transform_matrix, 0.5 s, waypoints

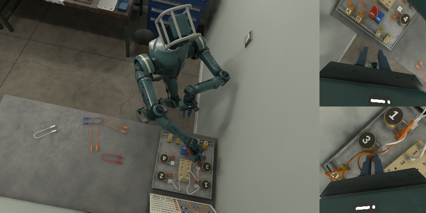R 728 -145 860, 54 19 -82, 33 -94 0, 11. L 438 -105 1022, 36 -12 -92, -32 -95 0, 30. Base. Camera 677 -632 2203, -29 31 -91, 52 85 12
right matrix: 0.771 0.331 0.544 0.728 0.272 -0.944 0.188 -0.145 0.576 0.003 -0.818 0.860; gripper: 0.011
left matrix: 0.875 -0.321 0.363 0.438 -0.297 -0.947 -0.121 -0.105 0.382 -0.002 -0.924 1.022; gripper: 0.030
base: 0.000 0.000 0.000

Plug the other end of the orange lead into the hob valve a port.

right matrix: 0.771 0.330 0.544 0.728 0.272 -0.944 0.188 -0.145 0.575 0.002 -0.818 0.857; gripper: 0.000
left matrix: 0.875 -0.321 0.363 0.438 -0.298 -0.947 -0.121 -0.106 0.382 -0.002 -0.924 1.022
